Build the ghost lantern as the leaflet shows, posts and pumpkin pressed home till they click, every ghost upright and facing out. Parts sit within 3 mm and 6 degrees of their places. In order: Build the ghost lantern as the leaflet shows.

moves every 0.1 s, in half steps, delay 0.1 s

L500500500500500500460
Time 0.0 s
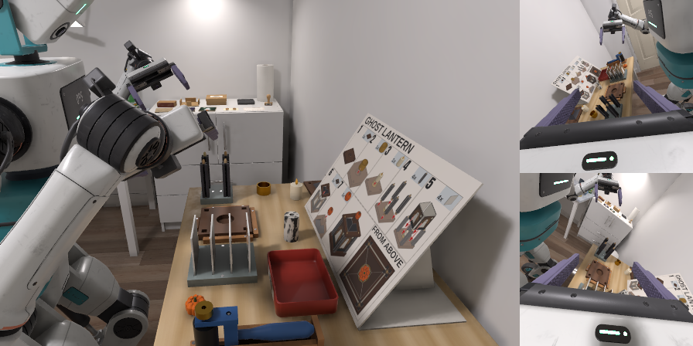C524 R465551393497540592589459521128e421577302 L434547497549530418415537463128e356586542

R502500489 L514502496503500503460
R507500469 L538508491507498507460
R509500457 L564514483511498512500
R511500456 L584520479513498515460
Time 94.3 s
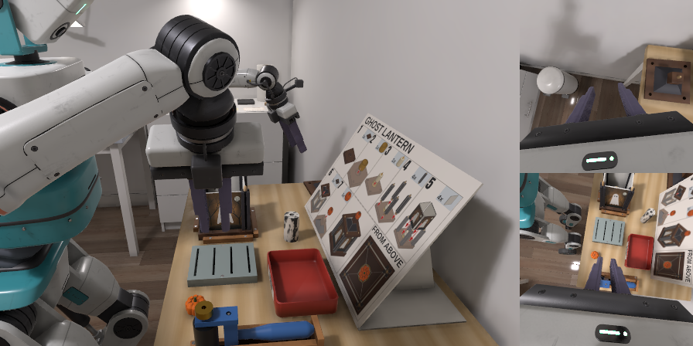C524 R485569359496592539600500509018e429534294 L535597527541590516537500407057e433539527

R500500497 L501500496 B500500456
R498500496 L503500494 B500500444
B500500441
R499500499 B500500445
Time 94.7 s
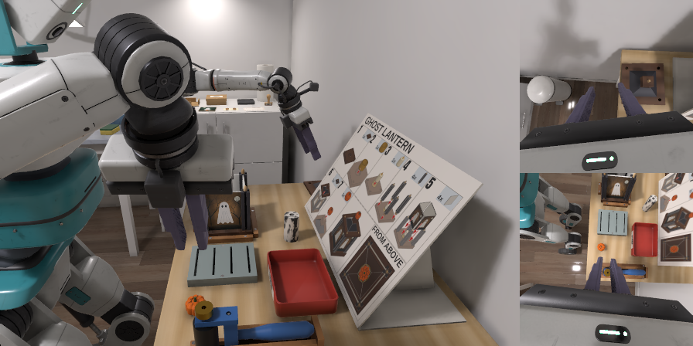C524 R476569346501592539600500497018e413534288 L547597506542590511526500403057e446539518

B500500456
B500500472
R503500503 L500500503
L500500506
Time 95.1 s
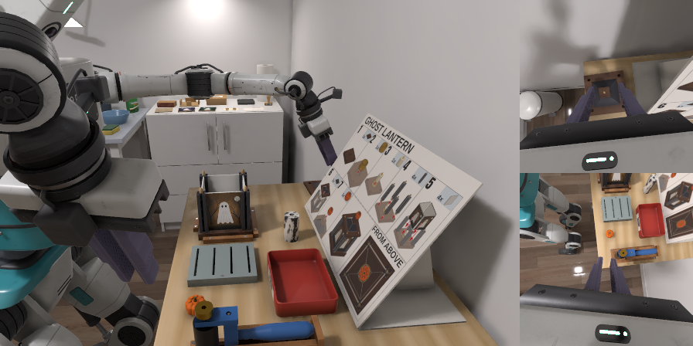C524 R465569332507592539599500484018e394534284 L557597481543590506512500401057e458539507

hold
hold
R500500500
hold
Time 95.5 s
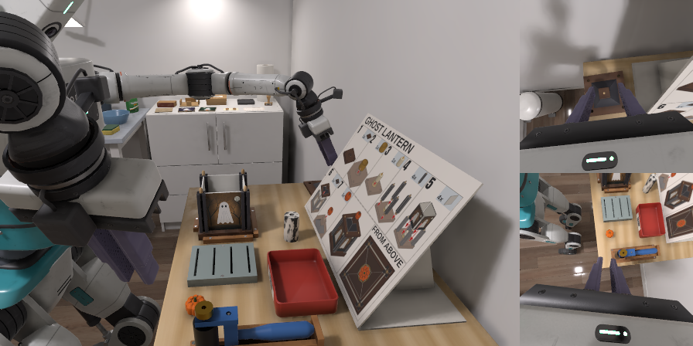C524 R465569332506592539599500484018e395534284 L557597481543590506513500401057e458539507

hold
hold
L496524510
L492546517500498500500
L494550513
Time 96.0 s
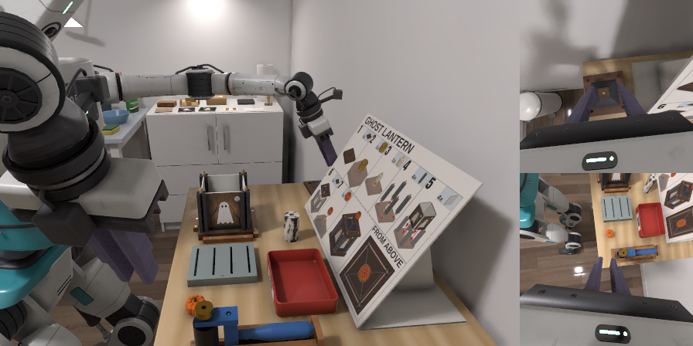C524 R465569332506592539599500484018e395534284 L557599482544590506512500401057e458540508

L499540504
L500524500
hold
hold
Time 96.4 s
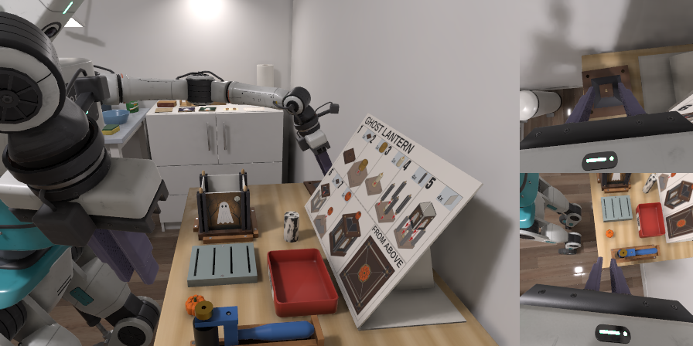C524 R465569332506592539599500484018e395534284 L556608484543590506513500401057e457544509

hold
L500500500500500500460
L500500500500500500460
L500500500500500500460
hold
L500500500500500500460
L500500500500500500471
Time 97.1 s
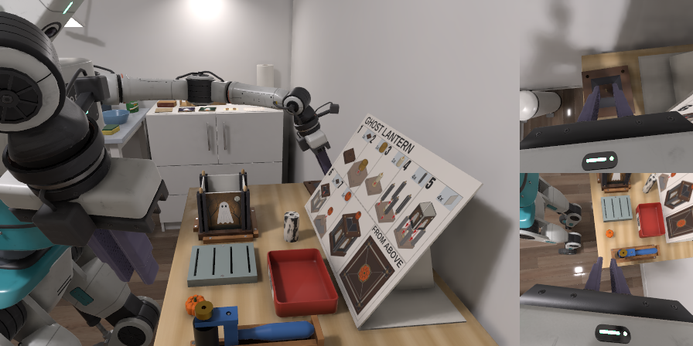C524 R465569332506592539599500484018e395534284 L556608484543590506513500401030e457544509

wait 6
L487478502
L473454506
L455434502500502500500
L438426497
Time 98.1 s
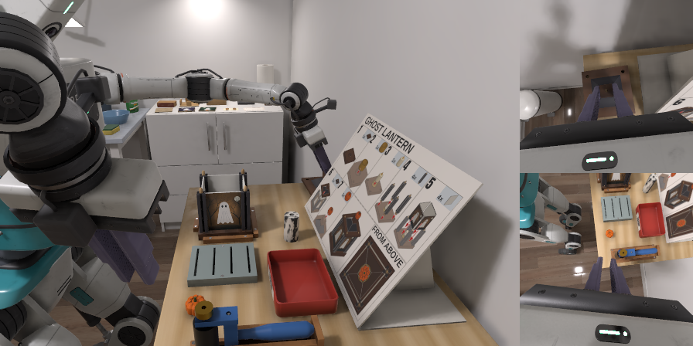C524 R465569332506592539599500484018e395534284 L554605484544590506513500401030e456542513

L427424491
L423428484499502501500
L421434477
L418438472
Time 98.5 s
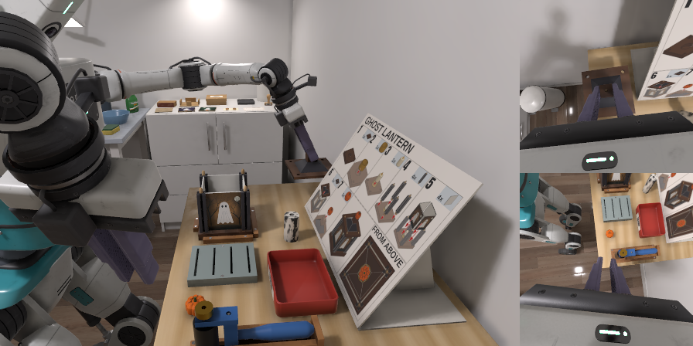C524 R465569332506592539599500484018e395534284 L538587482544589505512500401030e449535525

L416442467
L415444466
L415450463500502503500
L414454460e490468505
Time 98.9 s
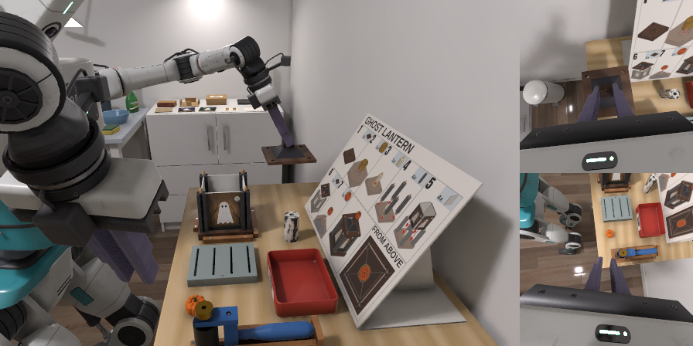C524 R465569332506592539599500484018e395534284 L520574476544590505512500401030e444530531

L413458456500502500500
L411464452
L410474448
L411486446500502503500
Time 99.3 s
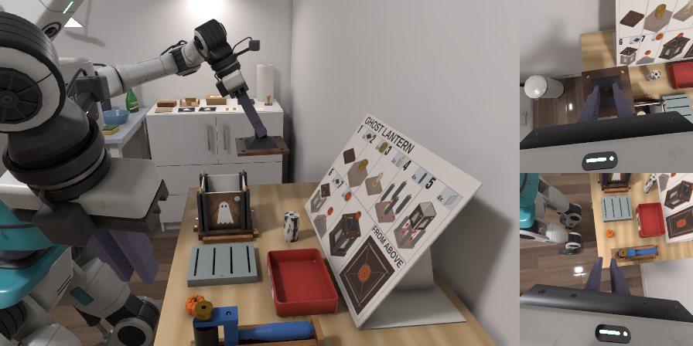C524 R465569332506592539599500484018e395534284 L503566468545589505510500400030e443524531

L416504443
L426522444
L450532457
L472534472499502501500
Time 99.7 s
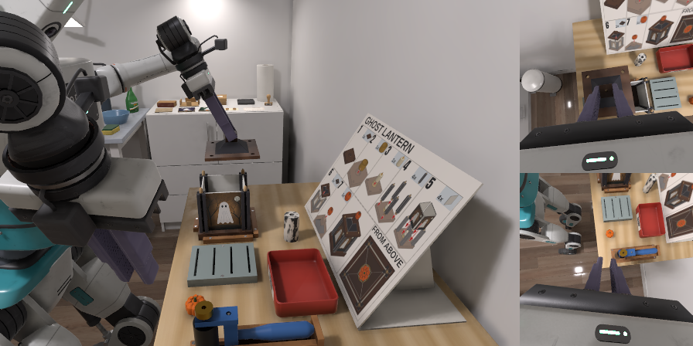C524 R465569332506592538599500484018e395534284 L482566455545589505509501400030e446521525

L488520486
L496506496
hold
hold
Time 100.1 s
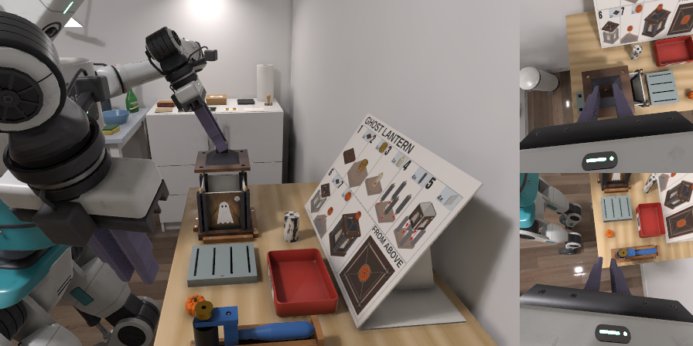C524 R465569332506592538599500484018e395534284 L478570451544590504508500400030e448522523

hold
L503500479
L505502456
L504504442e525478442
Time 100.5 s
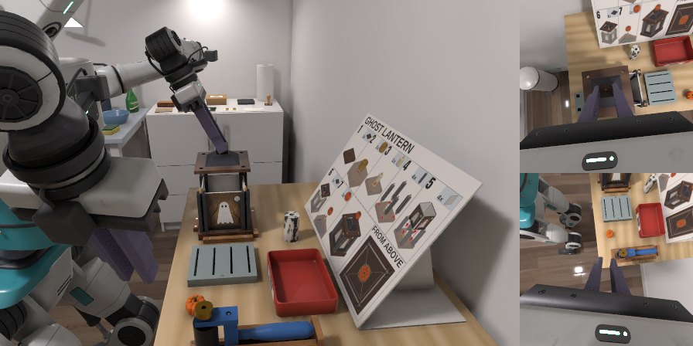C524 R465569332506592538599500484018e395534284 L479570448544590504508500400030e449522522

L504506439e518464444
L503510455e512474457
L502514474
L501516490
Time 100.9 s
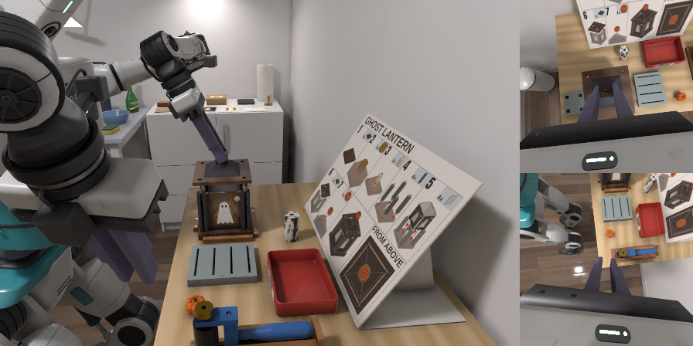C524 R465569332506592538599500484018e395534284 L480573437544590504509501400030e454517510

L500518497
L499520499500498500500
L500520500
L500514500
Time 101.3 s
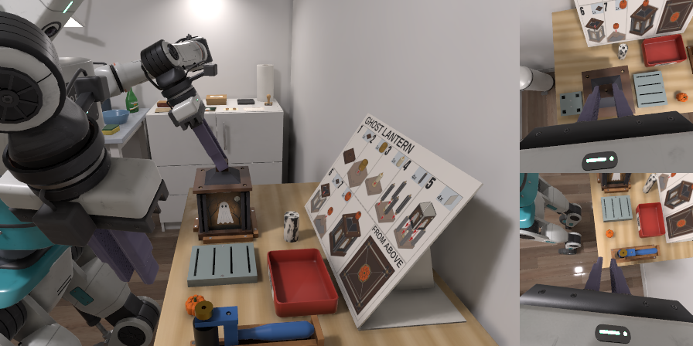C524 R465569332506592538599500484018e395534284 L480576436544590504509500400030e455519509

hold
hold
R504508517500508500540 L500502500499500501523
R509518535500518500500 L500498500
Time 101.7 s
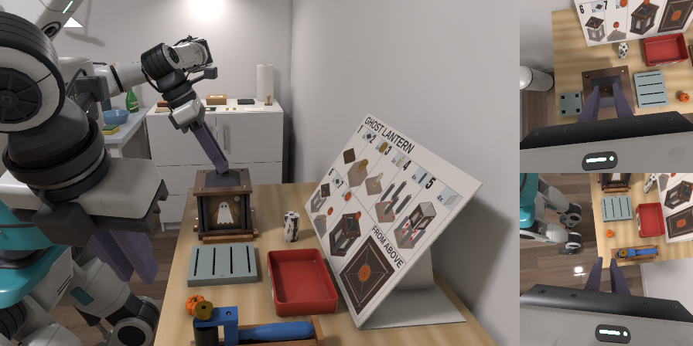C524 R465569333507592538599500483018e395534284 L480578436544590504509500400030e455520509

R511532548500528500500 L500478500
R513542555500534500500 L499452504500500500500
R513546557500536500500 L499440528
R514548559501536499500 L501442555
